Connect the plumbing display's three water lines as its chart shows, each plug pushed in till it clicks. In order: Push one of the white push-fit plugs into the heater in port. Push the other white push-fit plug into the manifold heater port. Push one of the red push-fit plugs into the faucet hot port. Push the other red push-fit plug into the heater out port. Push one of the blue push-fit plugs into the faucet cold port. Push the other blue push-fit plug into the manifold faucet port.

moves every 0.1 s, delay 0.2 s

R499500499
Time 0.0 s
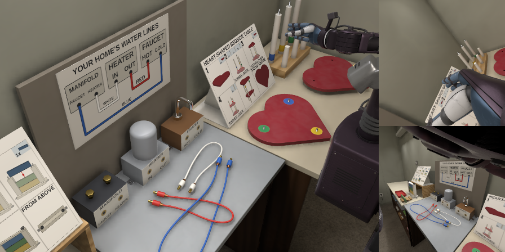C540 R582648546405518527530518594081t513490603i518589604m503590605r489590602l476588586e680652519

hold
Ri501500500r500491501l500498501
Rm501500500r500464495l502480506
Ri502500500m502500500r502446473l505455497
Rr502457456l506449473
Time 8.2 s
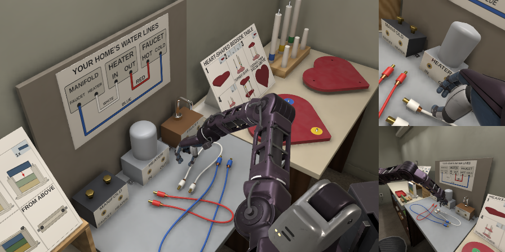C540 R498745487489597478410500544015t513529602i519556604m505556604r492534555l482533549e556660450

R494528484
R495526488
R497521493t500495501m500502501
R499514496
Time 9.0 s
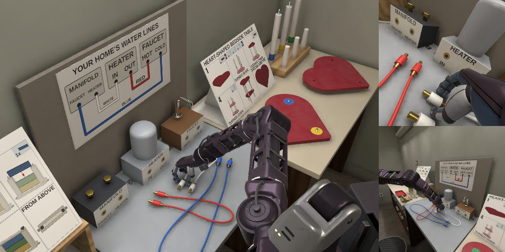C540 R495761480488597477410499543026t513520604i520558605m505558605r492534556l482533550e555670451

R500500499
hold
Rt500505500i500495500m500495500
hold
Ri500495500
R500500499t500504500i500495500m500495500
Rt500504500i500495500
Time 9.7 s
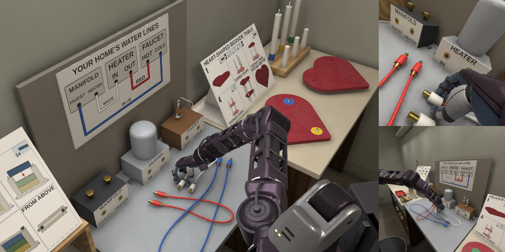C540 R495761480488597477410499543018t513524604i520554605m505554605r492534556l482533550e555670451

Rt500499500i499500500m500495500
Rt501508498i499496499m500497499r500500499l500500499
Rt502518494i498492497m499494497r500500498l500500498
Rt503525490i498488495m499491495r500500497
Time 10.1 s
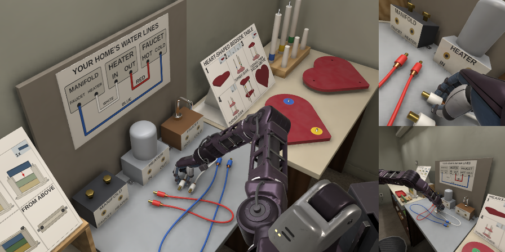C540 R495761480488597477410499543016t513524605i520552606m505551605r492534555l482533550e555670451

Rt502520492i498490496m499492496l501500498
R499500499500499500500t501515495i499491497m500494498r500500498l501500498
Rm500495498r500500498
Rr500500498l500500498
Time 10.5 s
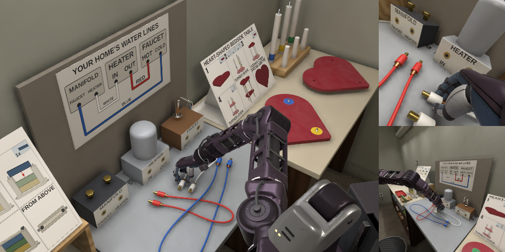C540 R495761480488597477410500543012t513527604i520552605m504551604r492534553l482533548e555670451

Rt501517494i498490496m500494497r500500498l500500498
Rt501514495i498491497m500495498r500500498
R499499499r500500498l500500498
R499494499l500501498
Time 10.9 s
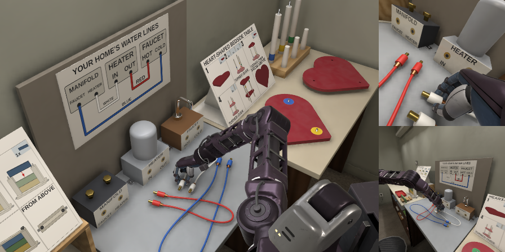C540 R495761480489597477409500542012t512527604i521551605m505551604r492533550l482533545e555670451

R499489499500502499500
R499485498500507499500r499501499
R498485496500512499500
R497486496500517498500
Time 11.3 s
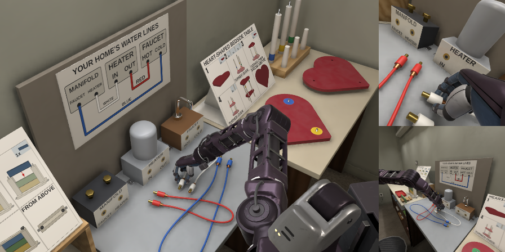C540 R495758480489597477410500544012t512527604i520551605m505551605r492533549l482534543e555667451

R497487495499519498500t503517494i498490496m500493497r500501499l500501499
R496489495499520498500t503519493i498489496m500492496
R496490495499521498500t503521492i497488496m500491496r500501499
R496491495499521498500r500501499
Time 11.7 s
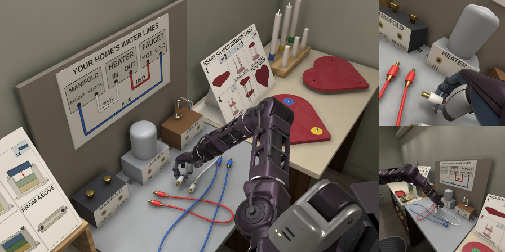C540 R494753479486597479422502563012t512527604i520551605m505551605r491535548l482535543e556660450

R496493495498521498500t504521492
R495494495498521498500i498488495r500501500
R495495495498521498500e485490500
R495495494499520498500t503518493m500492496e485492500
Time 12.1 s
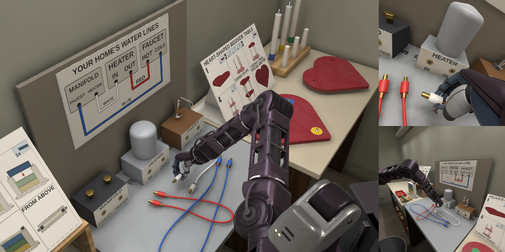C540 R493750477483597482443506582011t512527604i519551606m505551605r492536547l482535542e553655449

R495496494499520498500t503516494i499490496m500493497e487494500
R495497495498520498500t503514495i499491497m500494497e490499501
R495497495498521498500
R495497495498521498500
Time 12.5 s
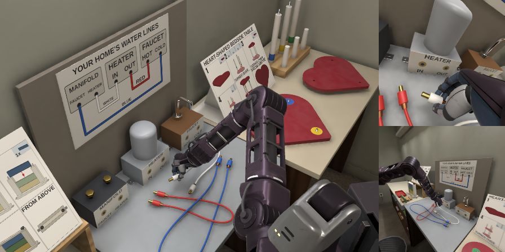C540 R491748476481597485468509594012t512527604i520551605m505551605r492536547l482535542e548652449

R495498494498521499500
R494499495498521499500
R494499496498521499500
R494500496497521499500
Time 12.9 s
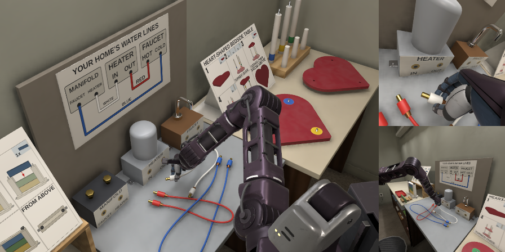C540 R489748474479597487496512599012t512527604i520551605m505552604r492536547l482535542e545654450

R494500496497521500500
R494501495498521500500
R494501496498520500500
R494502496498520500500
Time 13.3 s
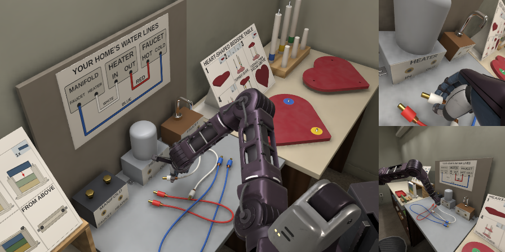C540 R487748473476597490524516596012t511527604i520551605m505552605r492536547l482535542e541657451

R494502497498520500500
R494503497498520500500t505514496
R494503498498518500500
R495503499498515500500
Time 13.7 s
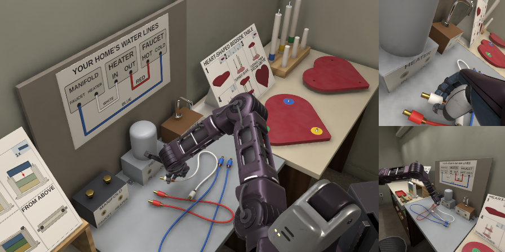C540 R485749472474596494549518585012t511527604i520551605m505552605r492536547l482535542e537662451

R495503499498512500500
R496503500499507500500
R496504501500504500500
hold
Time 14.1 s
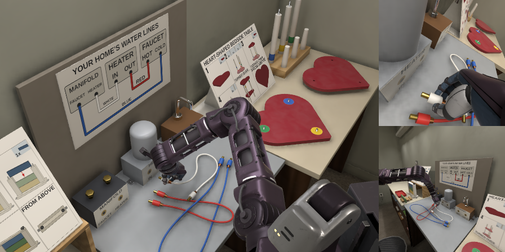C540 R483750472473596497565521573012t512527604i520551605m505552604r492536547l482535542e534665452

hold
hold
hold
hold
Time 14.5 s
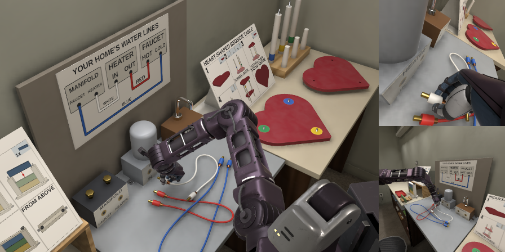C540 R482751472473596497566520572012t512527604i520551605m505552604r492536547l482535542e533666452

R495500502500502500500
R491500506500504500500
R487500508499506499500
R488499508499506499500
R491500506499504499500
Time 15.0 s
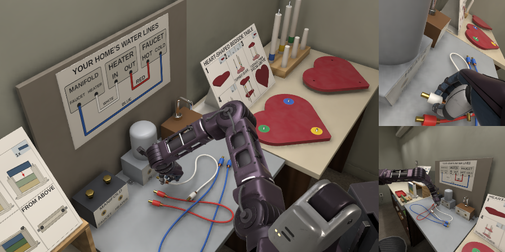C540 R480751474473596498569521570012t512527604i520551605m505552604r492536547l482535542e531668452

R494499504500503499500
hold
hold
R500500499
